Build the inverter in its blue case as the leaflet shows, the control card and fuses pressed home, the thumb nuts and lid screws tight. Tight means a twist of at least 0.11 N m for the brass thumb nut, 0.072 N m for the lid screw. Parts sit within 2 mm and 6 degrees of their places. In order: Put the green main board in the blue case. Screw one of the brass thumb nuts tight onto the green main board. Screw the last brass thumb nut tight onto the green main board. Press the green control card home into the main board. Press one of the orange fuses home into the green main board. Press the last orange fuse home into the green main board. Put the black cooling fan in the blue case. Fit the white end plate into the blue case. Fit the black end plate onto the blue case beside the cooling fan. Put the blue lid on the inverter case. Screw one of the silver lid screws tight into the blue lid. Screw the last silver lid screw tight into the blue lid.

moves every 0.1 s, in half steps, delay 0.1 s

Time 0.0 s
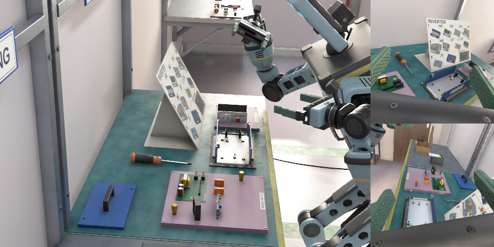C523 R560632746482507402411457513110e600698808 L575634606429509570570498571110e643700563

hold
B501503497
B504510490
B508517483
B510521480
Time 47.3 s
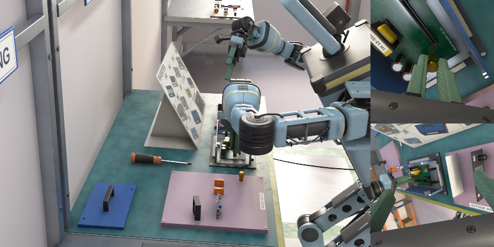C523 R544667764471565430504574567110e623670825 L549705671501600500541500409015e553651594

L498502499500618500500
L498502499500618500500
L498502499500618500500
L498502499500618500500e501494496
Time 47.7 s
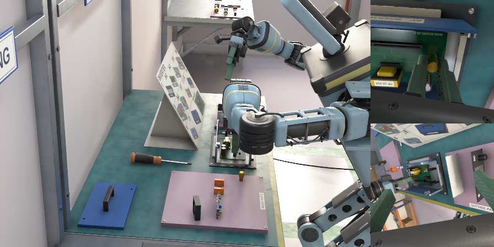C523 R544667764471565430504574567110e623670825 L549705671500600501457501410015e553651593

L498502499500618500500
L498500499500612500500
L498500499500570500500
L498500499499526502500
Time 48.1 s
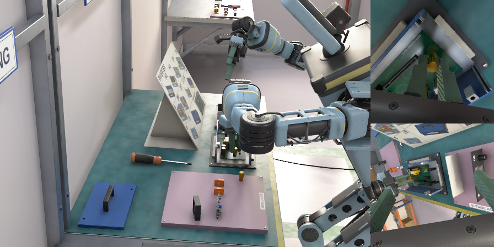C523 R544667764471565430504574567110e623670825 L549705671501600502408501462015e554651593

hold
hold
L498500499500500500510
L498500499500500500509
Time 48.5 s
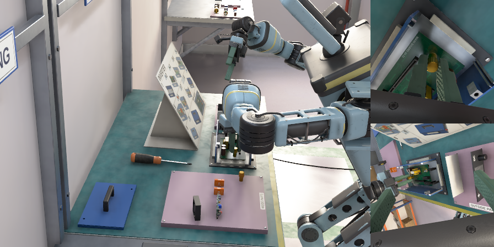C523 R544667764471565430504574567110e623670825 L548705670501600501407501464024e554651593

hold
L502500501
L502500501500474500500
L500500500500428500500
L500500500500394500500e500496500
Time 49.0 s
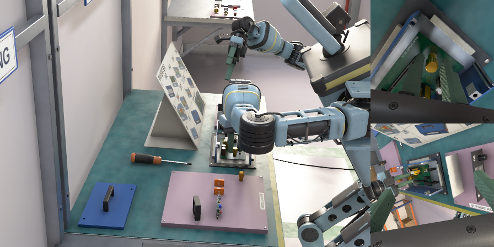C523 R544667764471565430504574567110e623670825 L549705670500600501413501450024e554651593

L500500500500384500500
L500498500500384500500
L500500500500384500500
L500500500500410500477
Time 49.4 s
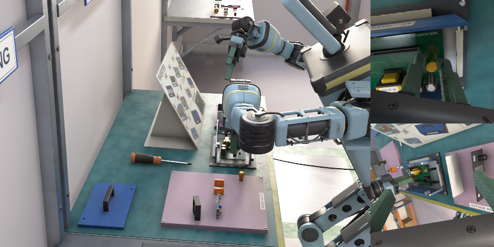C523 R544667764471565430504574567110e623670825 L549705670500600501480501402024e553651593

L500500500500456500500
L500500500500488500500
hold
hold
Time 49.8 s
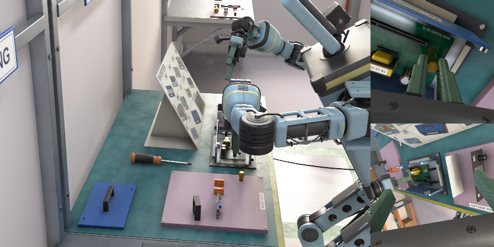C523 R544667764471565430504574567110e623670825 L549705671500600501511501401015e553652593

hold
L500500500500548500500
L498500499500596500500e500492500
L501500498500616500500
L501500498500618500500
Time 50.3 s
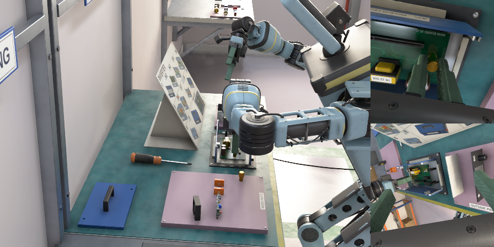C523 R544668764471565430504574567110e623670825 L548705671500600501467501406015e553651593

L501500498500620500500
L498500499500610500500
L498500499499570502500
hold
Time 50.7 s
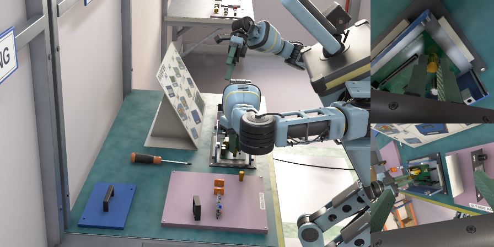C523 R544667764471565430504574567110e623670825 L549705670501600502409501459015e554651593

hold
L500500500500500500500
L500500500500500500510
L500500500500500500509
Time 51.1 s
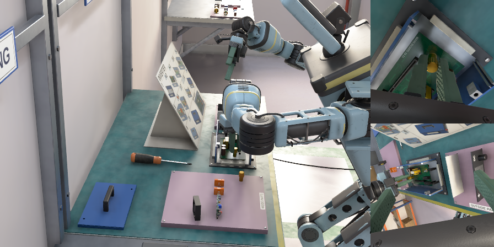C523 R544667764471565430504574567110e623670825 L549705670500600501407501463015e554651593

hold
hold
L500500500500492500500
L500500500500452500500e500494497
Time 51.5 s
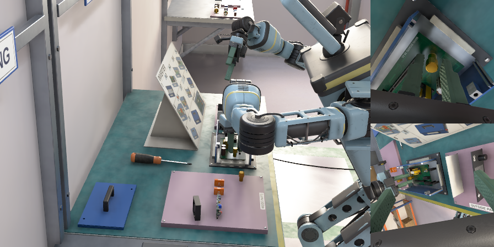C523 R544667764471565430504574567110e623670825 L549705670500600501408501461024e554651593

L500500500500408500500
L500500500500388500500
L500500500500384500500
L500500500500384500500e500498500
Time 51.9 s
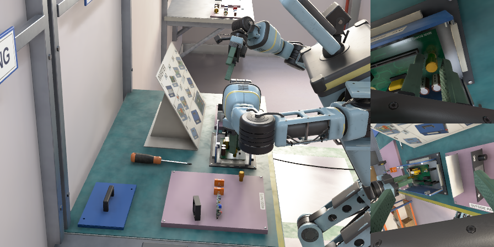C523 R544667764471565430504574567110e623670825 L549705670500600501460501408024e553651593

L500500500500392500477
L500500500500432500500
L500500500501474498500
hold
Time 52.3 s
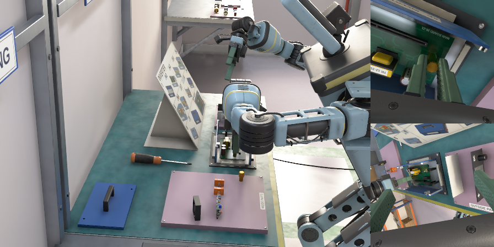C523 R544668764471565430504574567110e623670825 L549705671501600501511501401015e553651593

L498500499500500500500
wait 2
L498500499499550502500
L498500499499598502500
L501500498500616500500
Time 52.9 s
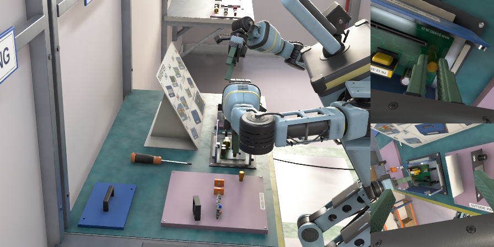C523 R544667764471565430504574567110e623670825 L548705671500600501487501401015e553651593

L501500498500618500500e501494496
L501500498500618500500
L498500499500610500500
L498500499500570500500
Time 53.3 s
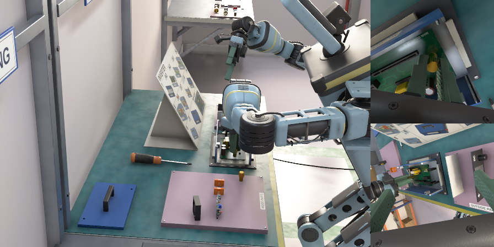C523 R544667764471565430504574567110e623670825 L549705670501600502417501445015e554651593

L498500499499526502500
hold
hold
L500500500500500500510
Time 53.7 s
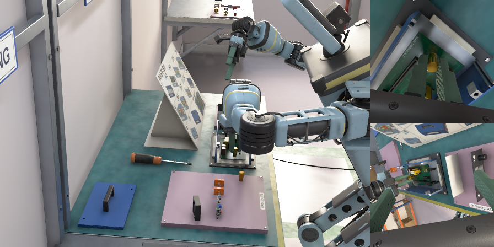C523 R544667764471565430504574567110e623670825 L549705671500600502407501464015e554651593

L500500500500500500509
hold
hold
L500500500500474500500
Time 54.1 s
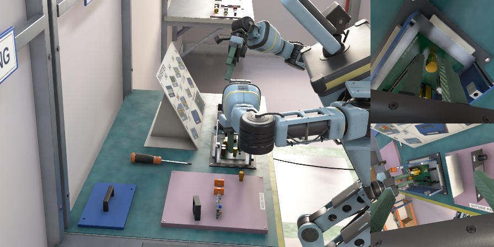C523 R544667764471565430504574567110e623670825 L549705670501600502407501464024e554651593

L500500500500428500500e499496504
L500500500500396500500
L500500500500384500500
L500500500500382500500
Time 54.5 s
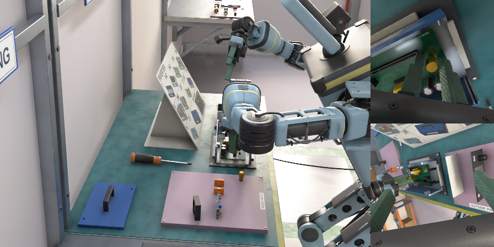C523 R544667764471565430504574567110e623670825 L549705670500600501450501413024e554651593

L500500500500384500500e499498504
L500500500500410500477
L500500500500456500500
hold
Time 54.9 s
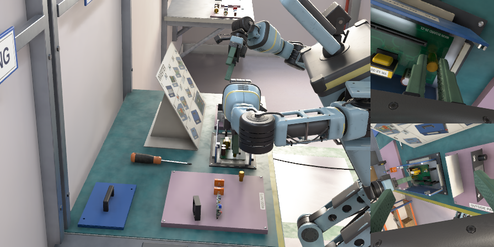C523 R544667764471565430504574567110e623670825 L549705671500600501510501401015e553651593

hold
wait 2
L498500499500548500500
L498500499500596500500
L501500498500616500500
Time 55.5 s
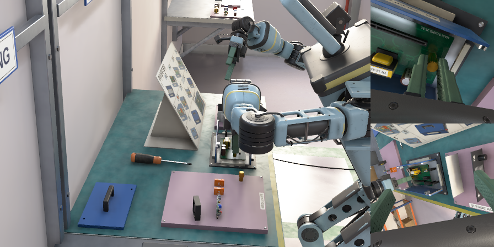C523 R544667764471565430504574567110e623670825 L548705671500600501487501401015e553651593

L501500498500618500500e500494503
L501500498500618500500
L498500499500610500500
L498500499499570502500
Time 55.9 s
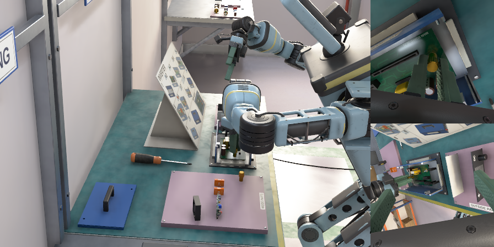C523 R544667764471565430504574567110e623670825 L549705671501600502417502445015e554651593

L498500499499526502500
hold
hold
L500500500500500500510
